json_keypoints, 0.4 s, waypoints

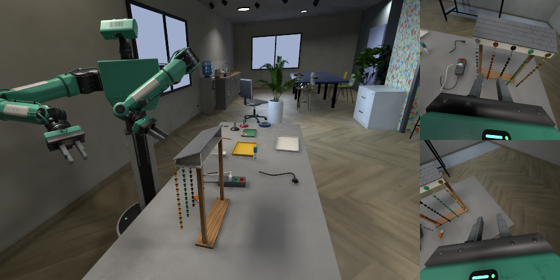R 705 -273 1147, 75 33 -58, 41 -91 1, 32. L 593 41 1126, 53 66 -53, 77 -64 -2, 32. Base. Camera 1486 -134 1433, -86 38 -35, 42 91 -5
{"right": {"points": [615.0, -312.0, 1216.4, 694.2, -249.1, 1146.9, 715.1, -296.2, 1147.3]}, "left": {"points": [529.5, -38.2, 1190.1, 613.2, 24.6, 1125.9, 573.5, 57.4, 1126.9]}, "base": [0.0, 0.0, 0.000]}

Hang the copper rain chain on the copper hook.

{"done": true}
